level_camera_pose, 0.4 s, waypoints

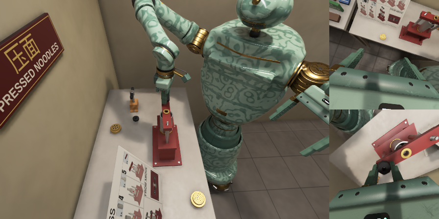R 6 474 533, 1 100 0, -28 0 -96, 33. L 333 356 263, -51 85 -13, -16 5 99, 110. Base. Camera 734, 0 71 70, 100 0 0
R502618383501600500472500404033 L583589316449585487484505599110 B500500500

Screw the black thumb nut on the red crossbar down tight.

R502619384501600500467500406045
